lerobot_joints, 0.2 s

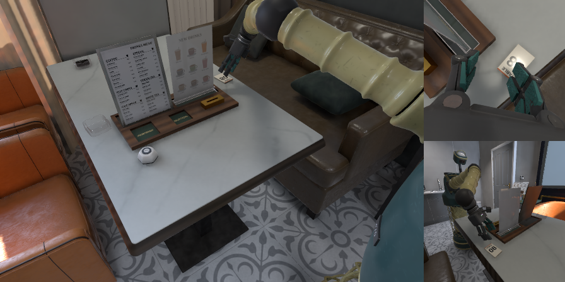R joints 108 11 -57 66 -94 71 -78, 866 -696 83, 41 22 -89, 8 -97 -21, 65. Torso joints 531. Base. Camera 339 405 718, 37 -65 -67, -88 -47 -2
{"j1.pos": 107.7, "j2.pos": 11.3, "j3.pos": -57.0, "j4.pos": 66.2, "j5.pos": -94.0, "j6.pos": 71.0, "j7.pos": -77.8, "grip.pos": 58, "t1.pos": 530.5, "forward.pos": 0.0, "left.pos": 0.0, "turn_left.pos": 0.0}

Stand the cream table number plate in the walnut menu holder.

{"j1.pos": 104.9, "j2.pos": 6.3, "j3.pos": -63.0, "j4.pos": 66.4, "j5.pos": -96.7, "j6.pos": 64.4, "j7.pos": -60.1, "grip.pos": 73, "t1.pos": 530.5, "forward.pos": 0.0, "left.pos": 0.0, "turn_left.pos": 0.0}
